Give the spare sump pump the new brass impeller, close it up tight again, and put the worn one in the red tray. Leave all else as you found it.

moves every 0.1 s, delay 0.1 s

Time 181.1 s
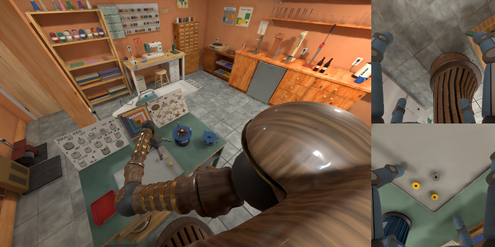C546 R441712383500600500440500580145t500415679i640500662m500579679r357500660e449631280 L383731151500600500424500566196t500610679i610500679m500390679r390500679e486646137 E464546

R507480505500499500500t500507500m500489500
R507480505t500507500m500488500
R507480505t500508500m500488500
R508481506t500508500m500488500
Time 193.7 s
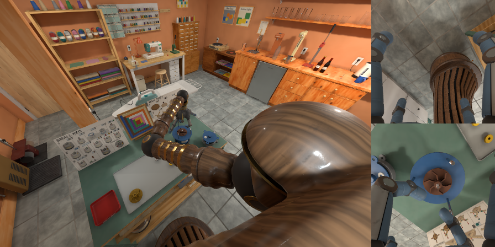C546 R493689431501600500431501573042t500469663i644500659m500531663r355500658e462622333 L383731151500600500425500566196t500610679i610500679m500390679r390500679e486646137 E464546

R498510500
hold
hold
hold
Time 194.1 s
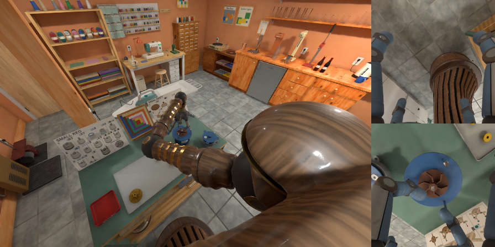C546 R491692431500600500432500573042t500469663i644500659m500531663r355500658e462623332 L383731151500600500424500566196t500610679i610500679m500390679r390500679e485646137 E464546

R501508499
R502519499
R502528500e507509500
R501532500e507509500
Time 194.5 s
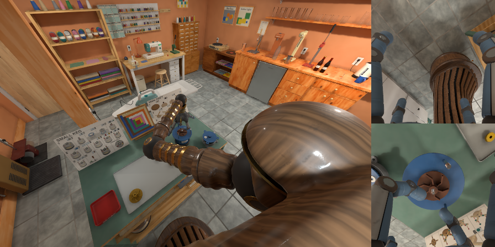C546 R492698431500600500432501573042t500469663i644500659m500531663r355500658e463625331 L383731151500600500424500566196t500610679i610500679m500390679r390500679e485646137 E464546

R502531499e508510499
R502527499e507510499
R501519500
R501513499
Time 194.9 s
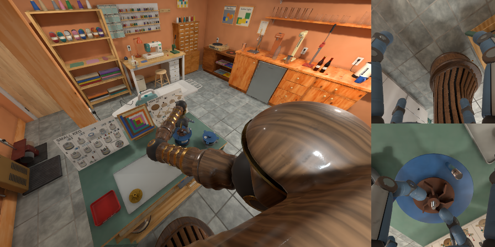C546 R492711431500600499432501573042t500469663i644500659m500531663r355500658e466629331 L383731151500600500425500566196t500610679i610500679m500390679r390500679e485646137 E464546

R500506499
hold
hold
Rt500503500i502500498m500497500
Rt500505500m500495500
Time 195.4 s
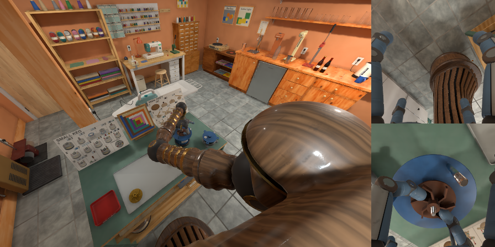C546 R492714431500600500432500573042t500469663i644500659m500531663r355500658e467630331 L383731151500600500424500566196t500610679i610500679m500390679r390500679e485646137 E464546

Rt500505500
Rt500505500m500495500
Rt500505500m500494500
Rt500505500
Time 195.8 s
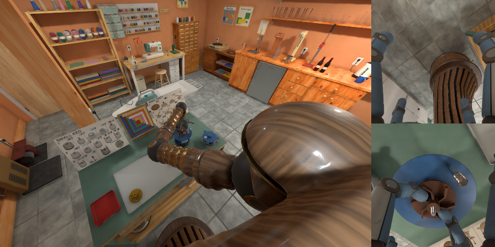C546 R492714431500600500432500573034t500474663i644500660m500527664r355500658e467630331 L383731151500600500424500566196t500610679i610500679m500390679r390500679e485646137 E464546

Rt500506499m500493499
Rt500507498m500493498
Rt500507498m500492498
Rt500508498
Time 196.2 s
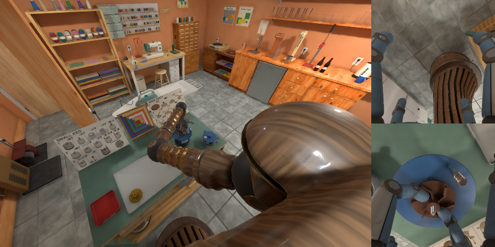C546 R492713431500600500432500573030t500476665i644500660m499525665r355500658e467630331 L383731151500600500424500566196t500610679i610500679m500390679r390500679e485646137 E464546

Rt500503497m501496497
Rt500510492i500500499m501485489r501500501
Rt500517486i497500502m500474480r505500504
Rt500523481i494500505m501467472r509500507
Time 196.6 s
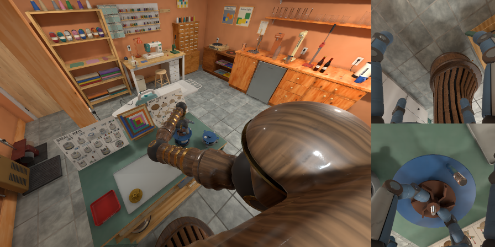C546 R491713431500600500432500573029t500477665i643500660m499525665r355500658e467630331 L383731151500600500424500566196t500610679i610500679m500390679r390500679e485646137 E464546

Rt500522482i494500505m501468474r508500507
Ri495500504r508500506
Ri496500503r508500506
Ri496500503r508500505
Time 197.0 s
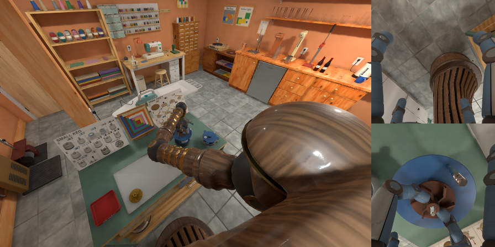C546 R492714431500600500432500573026t500478664i634500668m498523664r364500666e467630331 L383731151500600500424500566196t500610679i610500679m500390679r390500679e485646137 E464546

Rr508500505
Rr507500504
Ri499500501r507500504
hold
